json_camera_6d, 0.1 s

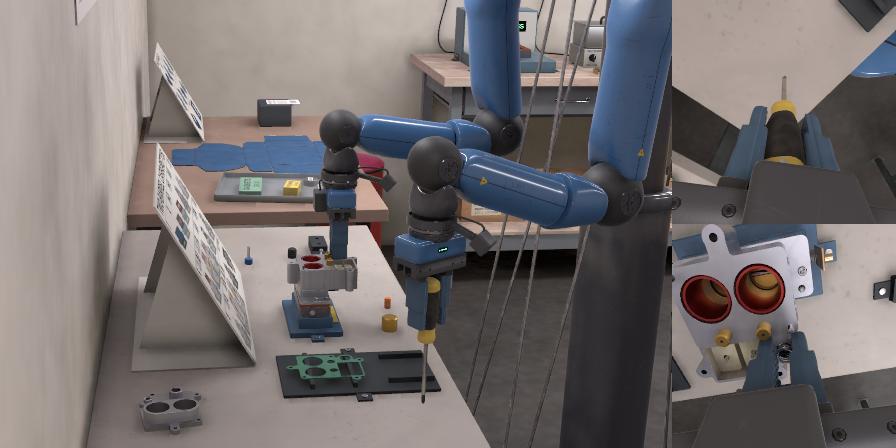R 4 48 1939, -2 95 30, -13 -30 95, 14. L 129 132 1503, -2 96 29, 79 -16 59, 29. Base. Camera 746, 2 -95 -30
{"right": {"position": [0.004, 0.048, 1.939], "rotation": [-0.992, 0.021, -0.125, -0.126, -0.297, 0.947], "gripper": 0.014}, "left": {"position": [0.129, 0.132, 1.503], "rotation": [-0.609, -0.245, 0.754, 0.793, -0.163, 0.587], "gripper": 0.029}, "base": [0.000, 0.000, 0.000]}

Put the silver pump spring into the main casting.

{"right": {"position": [0.004, 0.048, 1.939], "rotation": [-0.992, 0.021, -0.125, -0.126, -0.297, 0.947], "gripper": 0.029}, "left": {"position": [0.129, 0.131, 1.503], "rotation": [-0.609, -0.245, 0.754, 0.793, -0.163, 0.587], "gripper": 0.000}, "base": [0.000, 0.000, 0.000]}
